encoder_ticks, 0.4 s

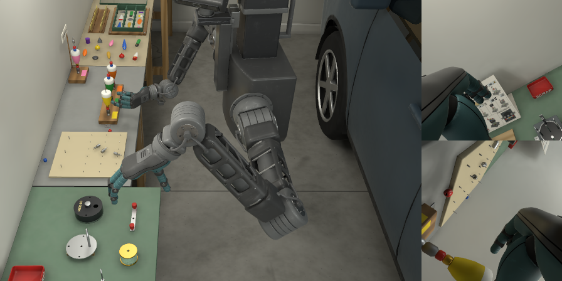R joints 1 84 -58 109 -95 -53 71, 461 -431 124, 93 -37 0, 37 93 0, 32, tips 15 14 125, 15 79 126, 7 44 74, -10 40 66. L joints -13 86 63 104 90 -104 10, 382 529 552, 0 0 -100, -100 0 0, 96, tips 15 12 123, 21 -106 124, 4 -106 125, -13 -107 122. Torso joints 452. Base. Camera 375 1339 1389, -14 -75 -65, -99 15 4
2056,3008,1387,3289,972,1441,2858,32,15,14,125,15,79,126,7,44,74,-10,40,66,1904,3023,2765,3228,3077,870,2163,96,15,12,123,21,-106,124,4,-106,125,-13,-107,122,452,0,0,2048

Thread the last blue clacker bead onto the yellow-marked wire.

2052,2991,1395,3338,1053,1409,2828,13,15,26,125,15,65,126,7,44,74,-10,40,65,1904,3024,2765,3227,3077,870,2162,96,15,12,123,21,-106,124,4,-106,125,-13,-107,122,452,0,0,2048
